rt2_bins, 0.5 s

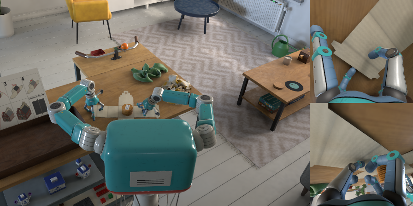R 551 -5 11, 31 37 -88, 6 91 40, 3, tips 0 3 122, 20 0 91, 0 19 91, -20 0 91. L 551 308 6, 0 -17 -99, -1 -99 17, 45, tips 0 29 111, 95 0 110, 0 -29 111, -94 0 111. Base. Camera -973 120 1348, 76 -10 -64, -8 -100 6

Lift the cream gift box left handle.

0 128 128 128 128 128 128 225 128 126 129 128 128 128 128 128 128 128 128 128 128 126 127 128 128 128 165 128 128 128 128 128 128 128 128 128 128 128 128 128 128 128
